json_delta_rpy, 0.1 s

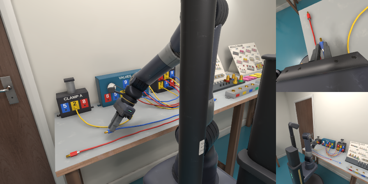R 311 219 50, 4 63 -77, 100 -6 0, 13. Base. Camera -256 366 398, 85 -42 -33, -47 -88 -7

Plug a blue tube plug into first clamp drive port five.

{"arm": {"position": {"x": 16.2, "y": 10.8, "z": 8.0}, "rotation": {"roll": 0.1, "pitch": -0.2, "yaw": -5.8}, "grip": 0.00}}
